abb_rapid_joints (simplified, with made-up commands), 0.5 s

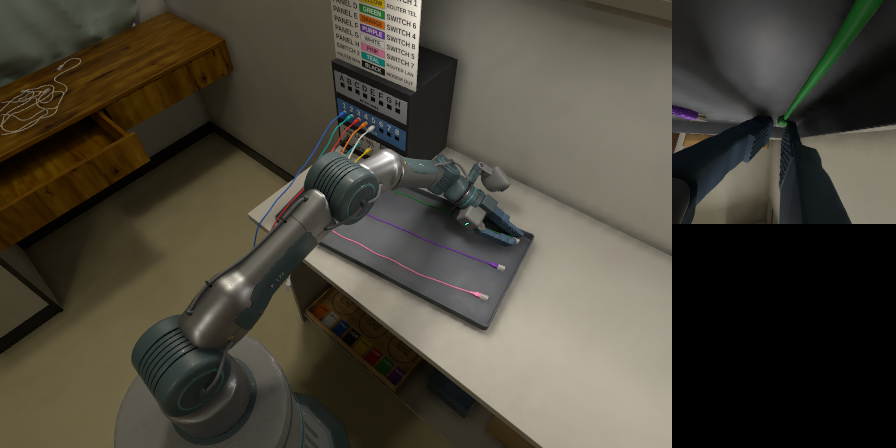R joints 1 67 61 -73 58 132, 802 -218 784, 25 -81 -53, 97 16 20, 15. Torso joints 73. Base. Camera 61 -424 1681, 40 50 -77, 70 -71 -9
MoveAbsJ [1.3,67.4,60.9,-72.8,57.7,131.8], v10, fine, tool0;
g_MoveTo 15.3;
Set_torso [73.1];
Set_base [0.0,0.0,0.0];

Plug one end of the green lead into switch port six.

MoveAbsJ [1.3,67.5,60.8,-72.8,57.6,131.8], v10, fine, tool0;
g_MoveTo 7.7;
Set_base [0.2,0.0,0.0];
